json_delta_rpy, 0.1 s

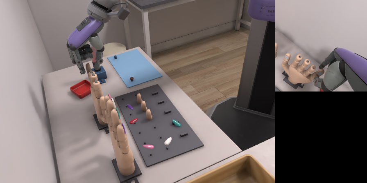R 738 -404 973, 2 1 -100, 83 -55 1, 9, tips 15 28 122, 15 68 123, 7 36 86, -9 31 79, -18 32 70. Base. Camera 1126 35 1312, -64 -47 -61, -52 85 -11

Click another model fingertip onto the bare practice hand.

{"arm": {"position": {"x": 0.0, "y": 0.0, "z": 6.0}}}
